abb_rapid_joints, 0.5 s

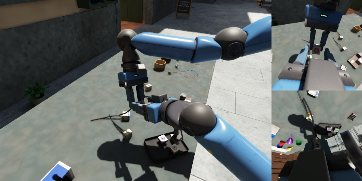R joints -11 59 35 22 -106 51, 657 -25 167, -28 31 -91, -61 -79 -8, 30. L joints -15 9 106 22 -56 -28, 627 -4 192, 73 -52 -44, -61 -79 -8, 56. Torso joints 674. Camera 508 401 550, 28 -77 -58, -94 -35 1
T_ROB_R: MoveAbsJ [-10.8,59.1,35.3,21.8,-106.4,51.5], vmax, fine, tool0;
T_ROB_R: g_MoveTo 29.6;
T_ROB_L: MoveAbsJ [-15.1,9.4,106.4,22.4,-55.7,-27.9], vmax, fine, tool0;
T_ROB_L: g_MoveTo 55.8;
Set_torso [674.1];

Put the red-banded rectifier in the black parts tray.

T_ROB_R: MoveAbsJ [-10.8,59.1,35.4,21.9,-106.5,51.5], vmax, fine, tool0;
T_ROB_R: g_MoveTo 15.6;
T_ROB_L: MoveAbsJ [-15.3,9.9,104.6,22.4,-54.4,-28.2], vmax, fine, tool0;
T_ROB_L: g_MoveTo 15.8;
